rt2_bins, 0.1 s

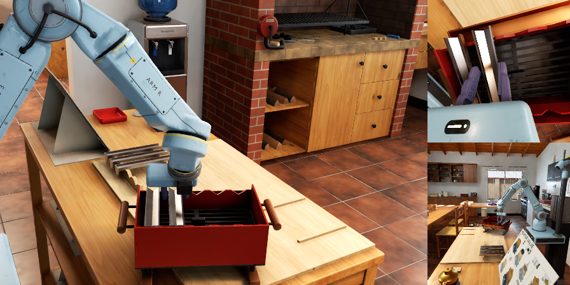R 533 15 155, 19 42 -89, 91 -40 0, 34. Base. Camera 123 -796 657, 47 79 -38, 87 -50 4

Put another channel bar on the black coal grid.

0 129 133 132 128 128 124 134 128 128 128
